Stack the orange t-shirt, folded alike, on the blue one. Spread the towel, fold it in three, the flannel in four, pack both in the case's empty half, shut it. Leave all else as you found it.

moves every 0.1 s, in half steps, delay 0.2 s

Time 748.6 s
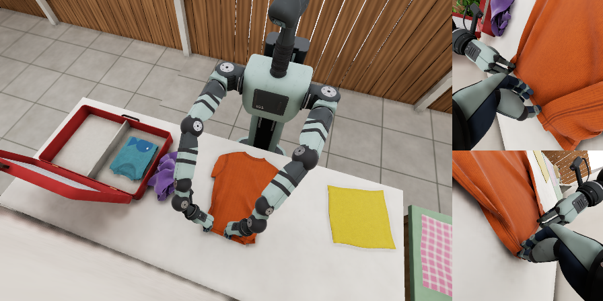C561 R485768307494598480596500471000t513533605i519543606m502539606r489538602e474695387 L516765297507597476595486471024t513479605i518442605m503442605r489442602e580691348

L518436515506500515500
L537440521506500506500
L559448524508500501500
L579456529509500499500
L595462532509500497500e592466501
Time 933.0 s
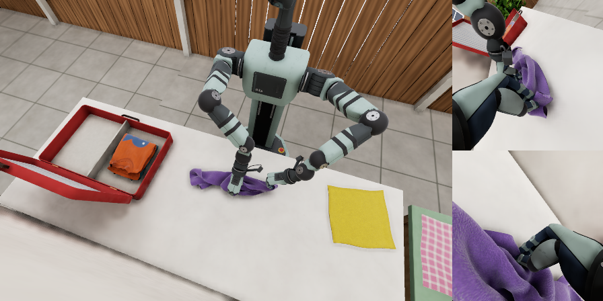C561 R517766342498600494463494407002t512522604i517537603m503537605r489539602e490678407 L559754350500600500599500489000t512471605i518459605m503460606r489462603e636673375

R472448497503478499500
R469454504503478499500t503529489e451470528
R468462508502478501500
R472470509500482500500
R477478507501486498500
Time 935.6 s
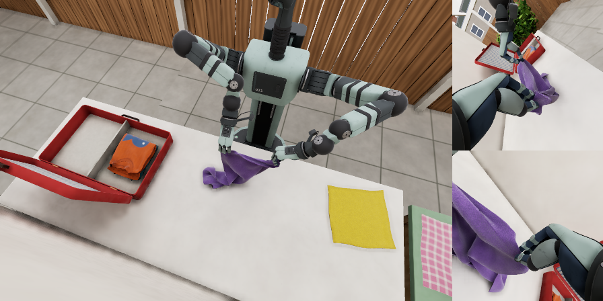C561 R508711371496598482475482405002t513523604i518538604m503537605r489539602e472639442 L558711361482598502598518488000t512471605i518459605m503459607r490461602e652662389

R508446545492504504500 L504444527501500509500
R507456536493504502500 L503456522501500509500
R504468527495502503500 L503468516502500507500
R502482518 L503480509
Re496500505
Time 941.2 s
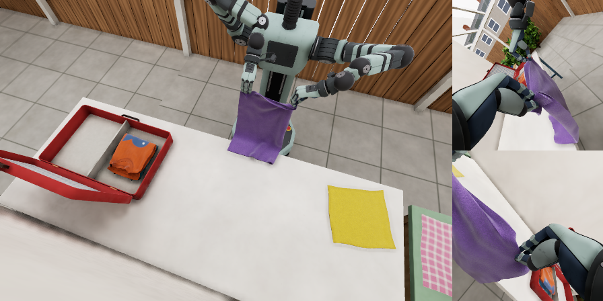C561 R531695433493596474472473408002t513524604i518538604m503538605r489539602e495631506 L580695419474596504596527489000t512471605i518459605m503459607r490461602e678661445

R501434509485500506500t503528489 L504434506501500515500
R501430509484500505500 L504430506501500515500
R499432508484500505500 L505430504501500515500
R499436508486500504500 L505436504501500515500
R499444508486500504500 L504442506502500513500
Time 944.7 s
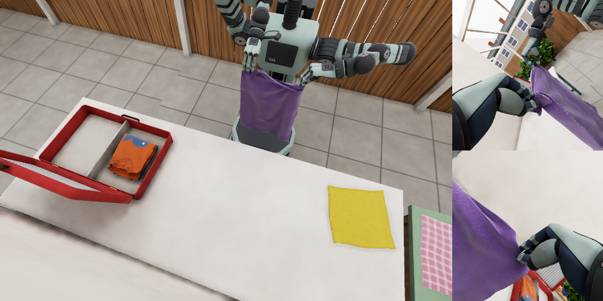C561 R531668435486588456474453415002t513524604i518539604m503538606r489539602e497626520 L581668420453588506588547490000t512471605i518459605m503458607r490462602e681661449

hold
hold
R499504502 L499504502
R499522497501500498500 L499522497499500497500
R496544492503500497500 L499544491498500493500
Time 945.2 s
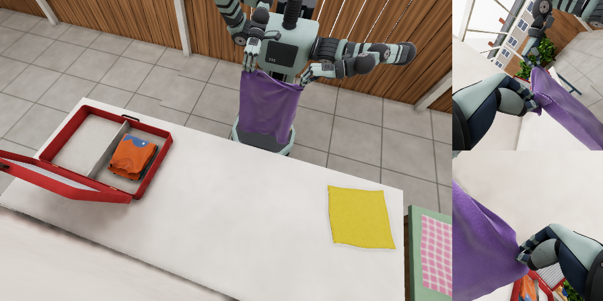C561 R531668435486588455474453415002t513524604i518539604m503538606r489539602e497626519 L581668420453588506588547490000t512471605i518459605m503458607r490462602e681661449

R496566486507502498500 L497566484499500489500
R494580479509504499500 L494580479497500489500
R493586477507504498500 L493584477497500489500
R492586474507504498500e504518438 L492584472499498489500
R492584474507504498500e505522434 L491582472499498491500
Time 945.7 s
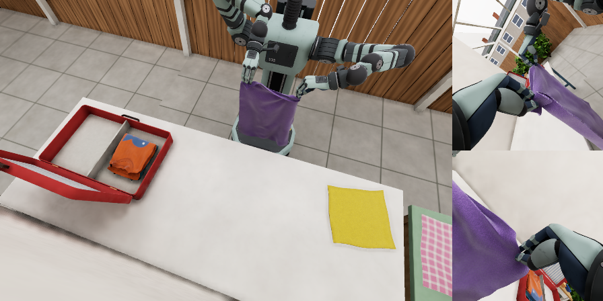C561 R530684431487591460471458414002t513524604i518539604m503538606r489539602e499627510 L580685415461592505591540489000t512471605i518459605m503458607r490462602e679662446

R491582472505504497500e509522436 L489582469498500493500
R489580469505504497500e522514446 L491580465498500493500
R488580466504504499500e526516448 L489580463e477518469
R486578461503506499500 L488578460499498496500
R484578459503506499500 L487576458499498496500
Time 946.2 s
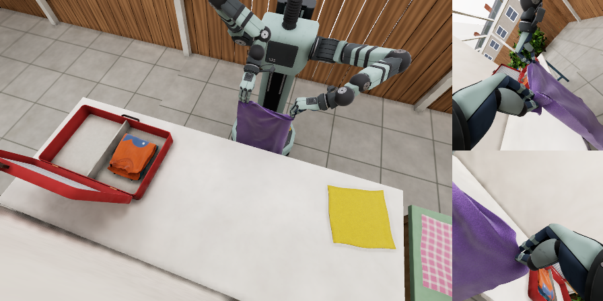C561 R528705423487593466468463413002t513524604i518539604m503538606r489539602e503632494 L578705407466594505593534489000t512471605i518459605m503458607r490462602e674665440

R483576456503506499500 L484574453497496497500
R482574454503506499500 L483574450497496497500
R481572449501506498500 L483572450499496497500
R481570449500506500500 L484570448
R480568447500508500500 L482568446500496500500
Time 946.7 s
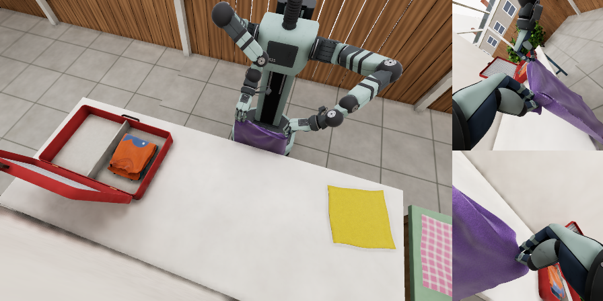C561 R524724410487594469463466414002t513524604i518539604m503538606r489539602e505643478 L574724394469595504595531490000t512471605i518459605m503458607r490462602e665670431

R480564447500508500500 L483564444498494499500
R479562444500506500500 L482562441498492499500
R479560444498506499500 L480558441498492499500
R479554444498506499500e503558467 L481554443500492500500
R481548449499506502500 L482548447500492500500
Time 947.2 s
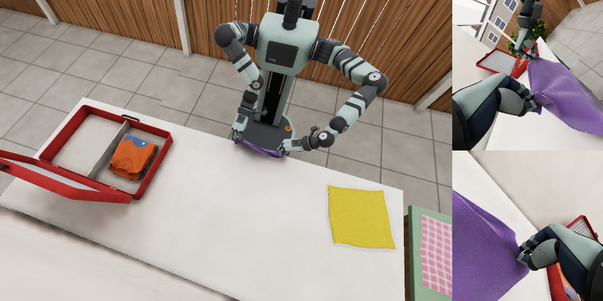C561 R519741396485594470457466416002t513524604i518539604m503538606r489539602e507657467 L569741379470595502595531494000t512471605i518459605m503458607r490462602e652679424

R484536461499504502500 L487536458
R489526471 L491524470497496501500
R491512484498502499500 L495512484497496501500
R495504496
hold
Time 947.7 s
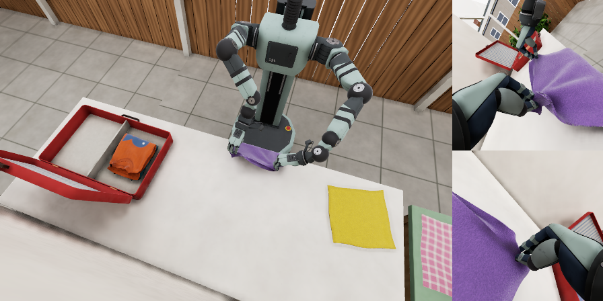C561 R516749386484594470455466417002t512524604i518539604m503538606r489539602e508666462 L565749370469595501595531498000t512471605i518459605m503458607r490462602e643686420

hold
hold
hold
B504500500
B511500500
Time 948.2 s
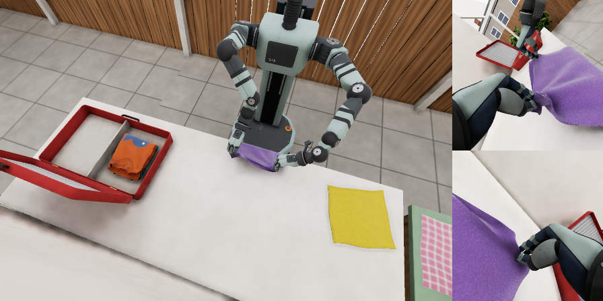C561 R516749386484594470455466418002t512524604i518539604m503538606r489539602e508666462 L565749370469595501595531498000t512471605i518459605m503458607r490462602e643687420

B519501500
B526501499
B533501499
B539501499
B544501500
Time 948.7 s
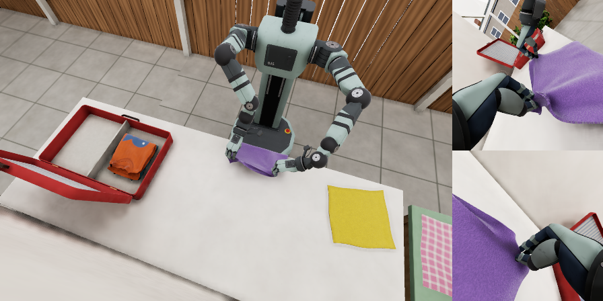C561 R513749376484594470455466418002t512524604i518539604m503538606r489539602e505667452 L562749360469595501595531498000t512471605i518459605m503458607r490462602e639687410

L501500498 B548501499
B551501499
B554501499
B554502499
B555502499
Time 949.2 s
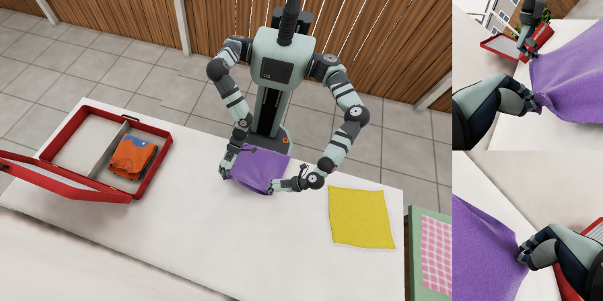C561 R505749353484594470454466418002t512524604i518539604m503538606r489539602e497667429 L554750336469595501595531498000t512471605i518459605m503458607r490462602e631687386

B553501499
B550501499
B546501499
B543501499
B536501500
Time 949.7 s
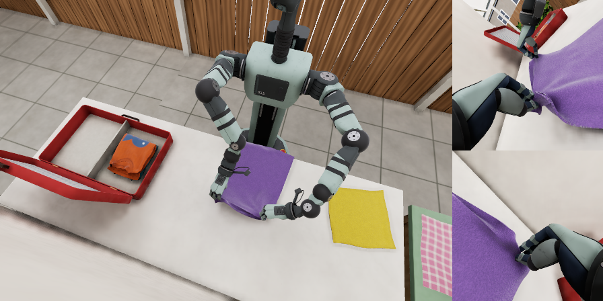C561 R496749327483594470454466418002t512524604i518539604m503538606r489539602e489666403 L545749310469595501595531498000t512471605i518459605m503458607r490462602e623687360

B531501500
B524501500
B517500499
B509500499
hold
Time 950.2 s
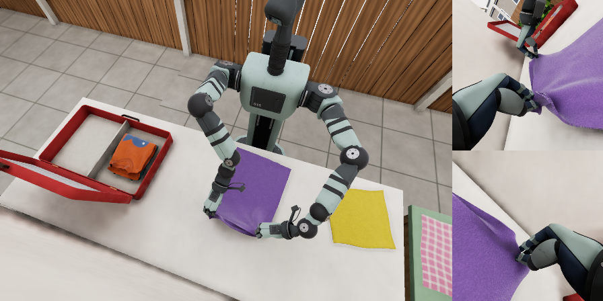C561 R491750313483594470454466418002t512524604i518539604m503538606r489539602e484666389 L540750296469595501595531497000t512471605i518459605m503458607r490462602e618686346

hold
hold
hold
hold
hold
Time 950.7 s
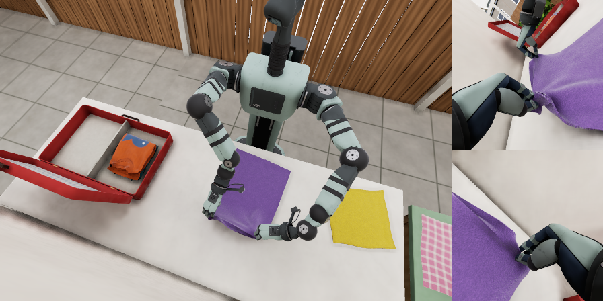C561 R491749313483594470454466418002t512524604i518539604m503538606r489539602e484666389 L540749296469595501595531497000t512471605i518459605m503458607r490462602e618687346

hold
hold
R499508497500504500500 L497508495500504500500
R496516492500510500500 L496516486500510500500
R493520489500512500500 L496518482500512500500
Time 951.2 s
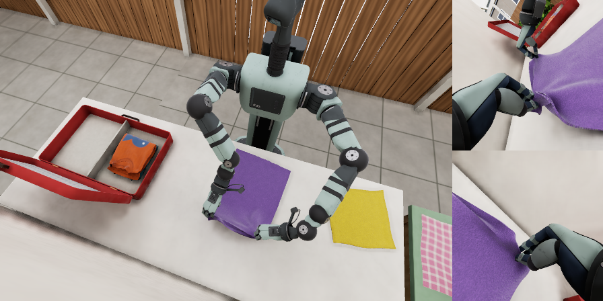C561 R490750312483594470453466419002t512524604i518539604m503538606r489539602e484667388 L539750295469595501595531496000t512471605i518459605m503458607r490462602e617687345

R493520489500512500500 L496518482498512499500
R494518492500512500500 L497518484498510499500
R496516494500512500500 L496516486500510500500
R497510497 L498510493500506500500
hold
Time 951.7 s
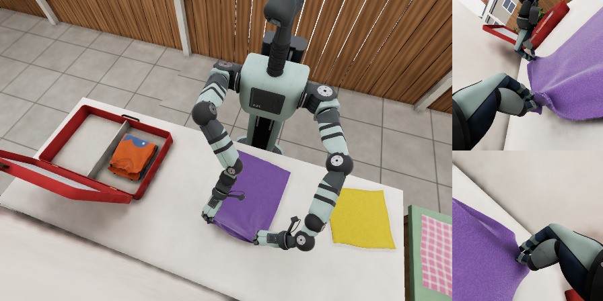C561 R489755309480594472444466424002t512524604i518538604m503538606r489539602e489673385 L538755290469595505594531486000t512471605i518459605m503458607r490462602e605695344

R497500503
L501498503
hold
hold
Lt503476489i498512494m501508495r499497501
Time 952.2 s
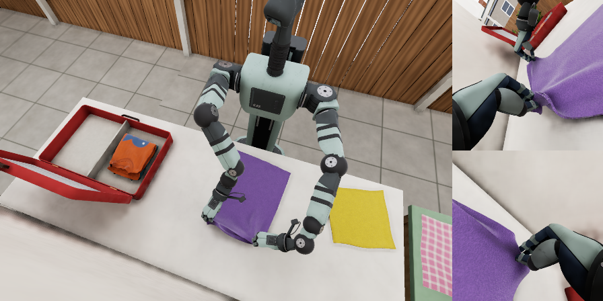C561 R489755309480594472444466425002t512524604i518538604m503538606r489539602e489674385 L538755290469595505594531485000t512471605i518459605m503458607r490462602e604696344

L504500501t502493497i499496500m500493499r499487501
Lt501510500i500483501m501485499r499479500
L504498499t501515500i500480500m501483499r499479499
L504498499t501518500i499479499m502484498r501487499
L504498501t500510500i499489499m501490499r501492499
L504500501t500503500i500496500
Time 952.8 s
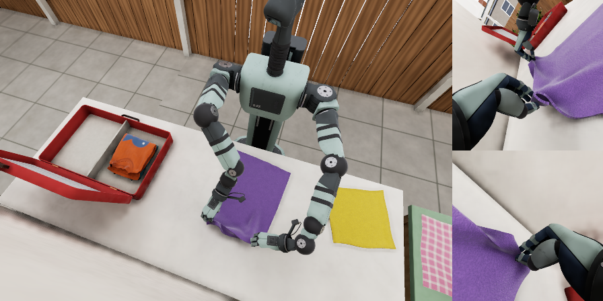C561 R489755309480594473444466425002t512524604i518538604m503538606r489539602e489674385 L539755289469595505594531486024t513479604i518443606m503443606r488441602e604696344

Lm500499500
L502500501r500499500
Li500501500
L501500503
hold
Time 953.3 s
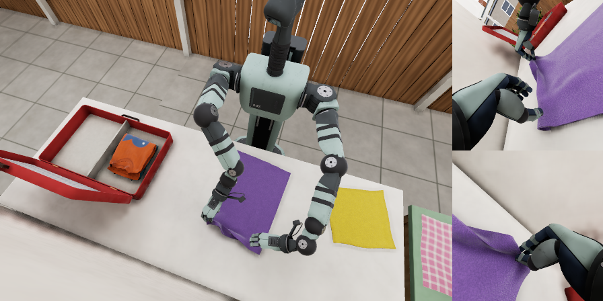C561 R489755309480594472444466425002t512524604i518538604m503538606r489539602e489674385 L540755289469595505594531486037t513485604i518436605m504436605r489436602e604697344

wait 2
L506490502499494497500
L514478503499486496500
L522466503499478496500
L523464506500474494500
L524464504500472494500
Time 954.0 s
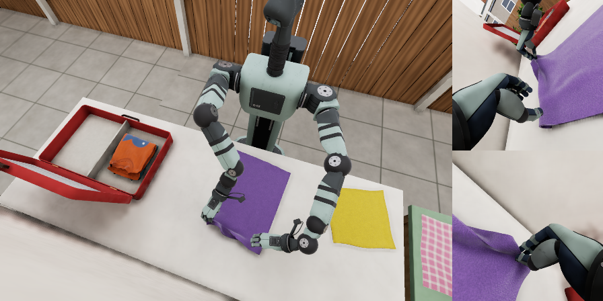C561 R489755309480594472444466425002t512524604i518538604m503538606r489539602e489674385 L542752289471596503595529492036t513485604i518436605m504436605r489436602e611690345

R499502502 L520468504500476494500
L516476503499482496500
L512482502501486498500
L506490502501492498500
L501496503
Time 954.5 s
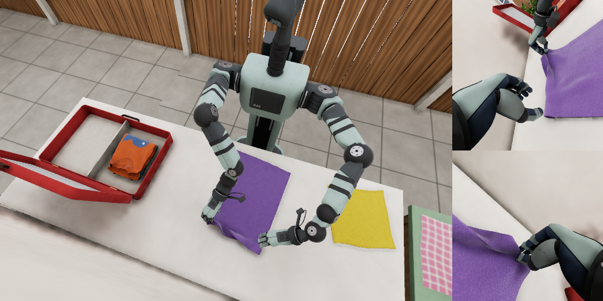C561 R489755309480594472444466425002t512524604i518538604m503538606r489539602e489674385 L547744289476597497596525512036t513485604i518436605m504436605r489436602e621680347

hold
hold
R496508499505508497500
R493518496511514491500
R489528494517518487500
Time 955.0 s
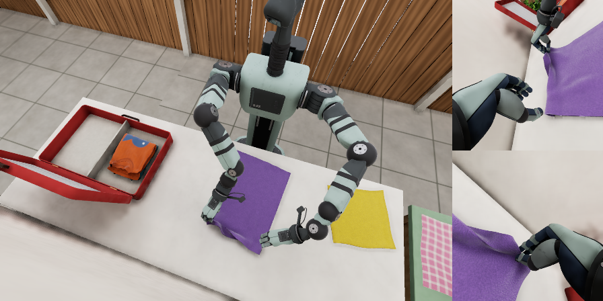C561 R489755309480594473444466425002t512524604i518538604m503538606r489539602e489675384 L548743289476597497596524514036t513485604i518436605m504436605r489436602e622680347

R487534494518518483500
R491538497519518481500
R494534500516516482500
R497528503513512485500
R497520503510508491500
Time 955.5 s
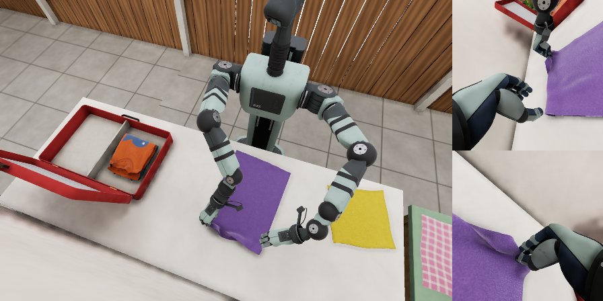C561 R487763308490599490429486431002t511524604i518538604m503538606r489539602e492683382 L548743289476597497596524514036t513485604i518436605m504436605r489436602e622680347

R497512503504504495500t504529488
hold
hold
hold
R497500501t504526490i498488494m501495496r500502500
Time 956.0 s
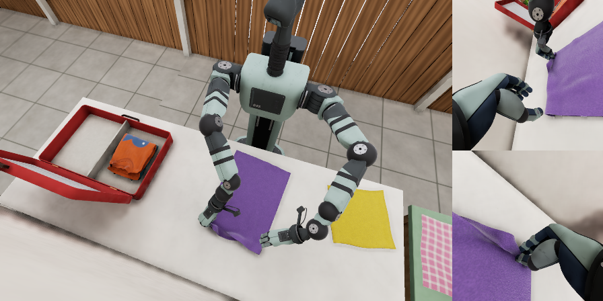C561 R487767308496600496425494435002t511524604i518538604m503538605r489539602e493685382 L548743289476597497596524514036t513485604i518436605m504436605r489436602e622680347

R496500499t502513496i500503499m500507499r500508500
R494502498t502497500i500520502m500522502r499520501
R494502498t501491500i500524501m500523501r500521501
R494500500t501487501i499522500m501520499r500514500
R496500501t500491501m501509499r501509499
R494500498i500504500r501505499
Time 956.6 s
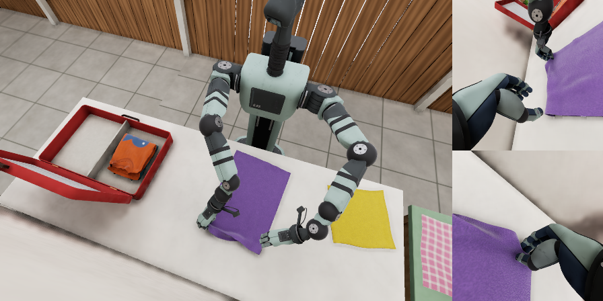C561 R485767307496600496425494435024t513521604i518556606m502558606r489557603e493686382 L548743289476597497596524514036t513485604i518436605m504436605r489436602e622680347

hold
R496502499t500501500
R494500500t500501500
R494500500
R494500500500500500500
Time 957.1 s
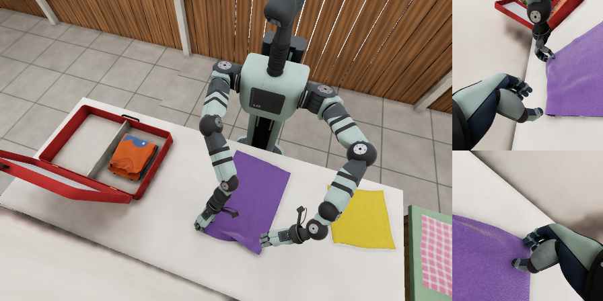C561 R485767307496600496425494435037t513515605i518564605m503564606r490564602e493687382 L548743289476597497596524514036t513485604i518436605m504436605r489436602e622680347

hold
R497500501
hold
hold
R499484502500496500500
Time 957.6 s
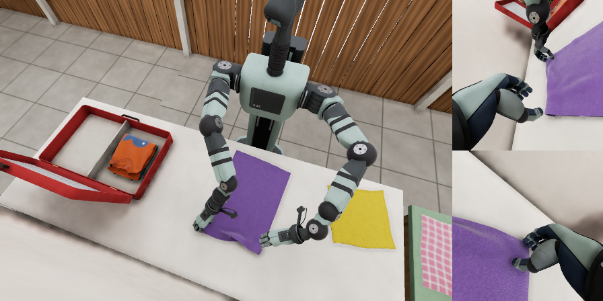C561 R484767306496600496425494434036t513515605i518564605m503564606r490564602e493687382 L548743289476597497596524514036t513485604i518436605m504436605r489436602e622680347

R497466501500492500500
R494452504500486500500
R493450508501482498500
R488448517501476498500
R485452527503472497500
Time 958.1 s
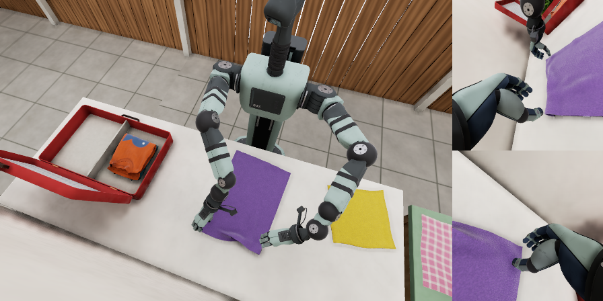C561 R483758306496600496431495428036t513515605i518564605m503564606r490564602e488679384 L548743289476597497596524514036t513485604i518436605m504436605r489436602e622680347

R482460536503470497500
R480470540505470497500
R482478536505474497500
R487486527503480497500
R494494517
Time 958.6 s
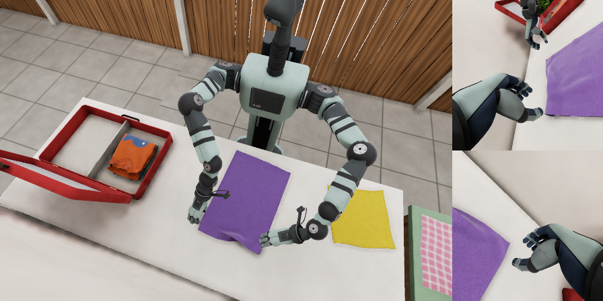C561 R478749315499600499451499413036t513515605i518564605m503564606r490564602e473666393 L548743289476597497596524514036t513485604i518436605m504436605r489436602e622680347

hold
hold
hold
L494512506497508495500t500501500i500499500m500499500r500499500
L488524511497518489500
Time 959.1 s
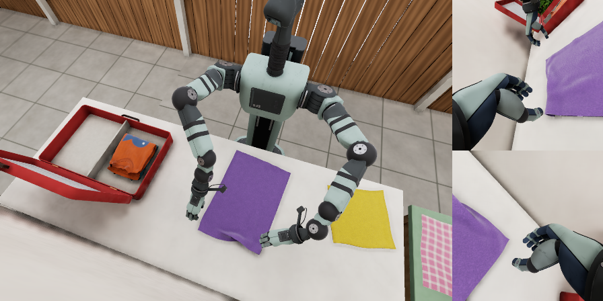C561 R478748316500600500455500411036t513515605i518564605m503564606r490564602e470664395 L548743289476597497596524514036t513485604i518436605m504436605r489436602e622680347

L482538515495524484500
L482546515493526483500
L484550516494524485500
L487552515496522488500
L492554512497518491500
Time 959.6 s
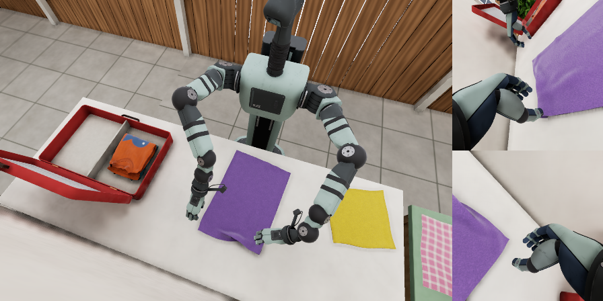C561 R477748316500600500454500411036t513515605i518564605m503564606r490564602e471664395 L544752292488599496599512494038t513486604i518435605m504435605r489435602e611682345

L492554510498514493500
L495552509500510494500
L497548508499506496500
L498540506
L499530504
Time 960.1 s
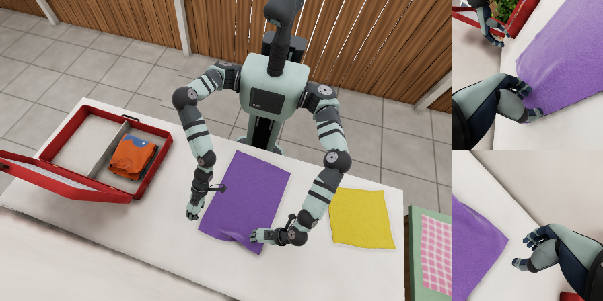C561 R477748316500600500455500411036t513515605i518564605m503564606r490564602e471664395 L543766294494600496598506482038t513486604i518435605m504435605r489435602e603689344

hold
L501506503
L501506503500502500500
L501506503t500501500
L501506503500500500500
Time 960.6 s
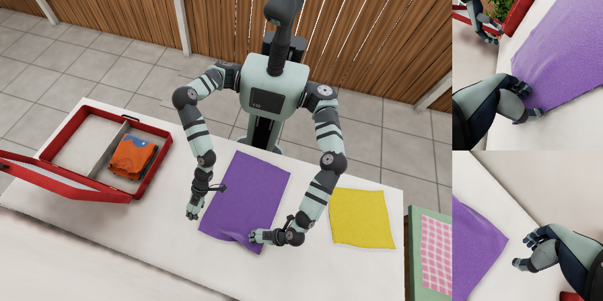C561 R478748317500600500454500411036t513515605i518564605m503564606r490564602e471664395 L542769294494600496598505481038t513486604i518435605m504435605r489435602e602692344

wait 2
L500500500
L498494499t500501501
L494492498
R499500502 L492494497
L490498499t500499500
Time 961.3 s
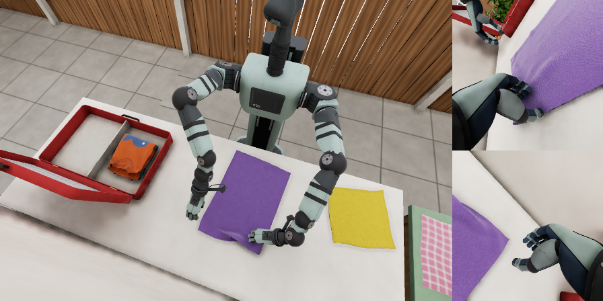C561 R478748316500600500455500411036t513515605i518564605m503564606r490564602e471664395 L542768293494600496598505481039t513487605i518435605m504435605r489435602e601691344

L491502501
L494508500
L499512502
L501510503
hold
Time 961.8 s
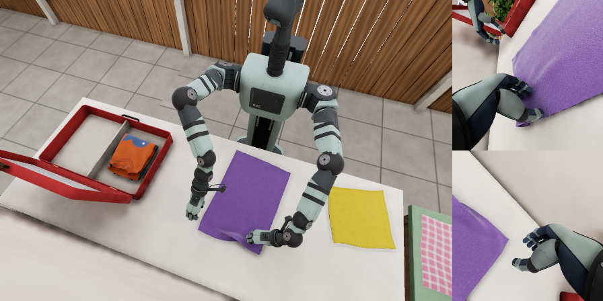C561 R477748316500600500455500411036t513515605i518564605m503564606r490564602e471664395 L540769293494600496598505481039t513487605i518435605m504435605r489435602e599693345

hold
L501508503t500498500i500502500m500501500r500501500
L501510503t500495500i500505500m500505500r500504500
hold
Lt500495500i500505500r500505500
Lt500494500i500505500m500505500r500504500
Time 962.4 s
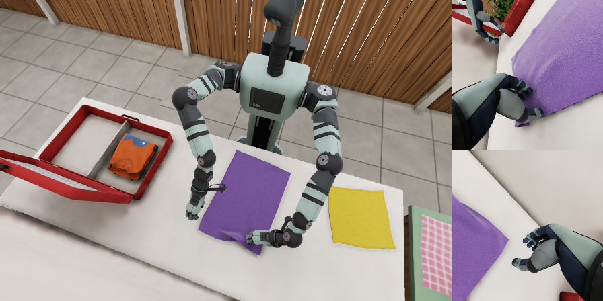C561 R477748317500600500455500411036t513515605i518564605m503564606r490564602e471664395 L540769293494600495598505481034t513485605i518439605m504438605r489438602e599693345

Li500505500r500504500
Lt500494500i500505500m500505500r500504500
Lt500493499i500505500m500505500r500504500
Lt500493499i500506500m500505500r500504500
Lt500493500i500506500m500505500r500504500
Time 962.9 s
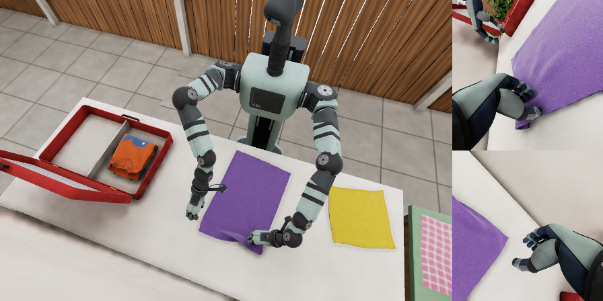C561 R477748317500600500455500411036t513515605i518564605m503564606r490564602e471664395 L540769292494600495598505481024t512482605i518446606m504444605r489444602e599693345

Li500506500m500505500r500504500
Lt500495500i500506500m500505500r500504500
Lt501493499i500507499m500505500r500504500
Lt501493499i500507499m500505500r500504500
Lt501494500i500507499m500505500r500504500
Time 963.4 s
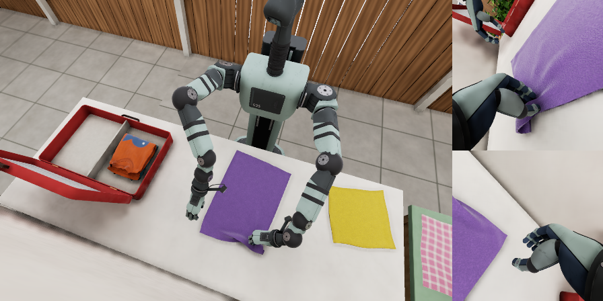C561 R477748317500600500455500411036t513515605i518564605m503564606r490564602e471664395 L540769293494600495598505481010t512475605i518453606m504451605r489450602e599693345

Lt500495500i500506499m500505500r500504500
Lt500499500i500506498m500505500r500504500
Lm500505500r500505500
Li499503499m500506500r500505500
Lt501492498i499504498m500501499r500506500
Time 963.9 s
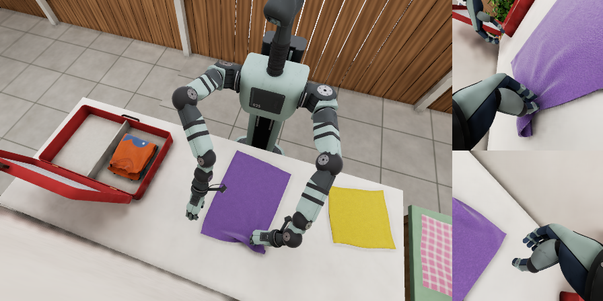C561 R477748317500600500454500411036t513515605i518564605m503564606r490564602e471664395 L540769293494600495598505481004t512474605i519459605m504457606r489456602e599693345

Lt502484496i498508497m500503498
Lt503477492i498513494m500504496
Lt503475491i498514493m500506496
hold
L501504503498500499500
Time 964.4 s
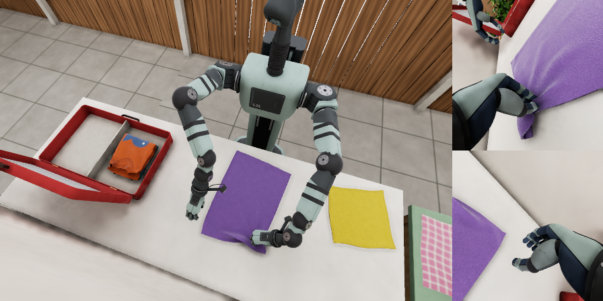C561 R477748317500600500455500411036t513515605i518564605m503564606r490564602e471664395 L540769293494600495598505481002t512473605i518459605m503458605r489460603e599693345

L503496505491500501500t503477491
L502484507484500503500
L503470509479498506500e544458500
L503464509477498505500e547460503
L503464509477498505500e539462505
L501472509482500502500e527466507
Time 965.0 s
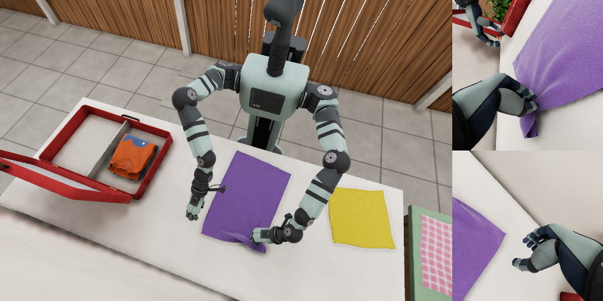C561 R477748316500600500455500411036t513515605i518564605m503564606r490564602e470664395 L540765293491598484598505481001t512472605i518458605m503458605r489460603e608685345

Re496506499 L502480507487500502500
L501486504491500501500
hold
hold
hold
